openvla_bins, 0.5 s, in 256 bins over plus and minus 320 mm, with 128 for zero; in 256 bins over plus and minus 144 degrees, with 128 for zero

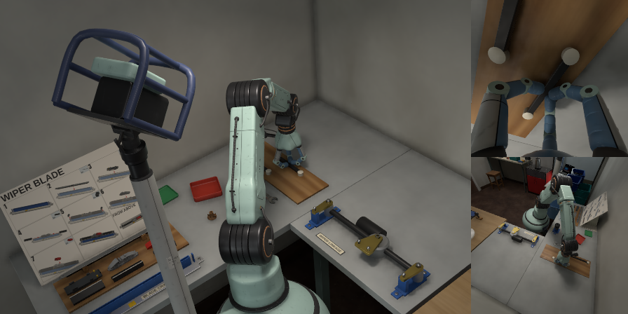R 193 26 1972, 13 79 60, 81 -43 40, 7, tips 0 -17 132, 3 6 131, -9 6 130. Base. Camera 1227, -13 -79 -59

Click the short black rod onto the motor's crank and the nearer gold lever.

130 118 107 128 128 128 15 128 128 128 128 128 128 128 128 128 128 128 128
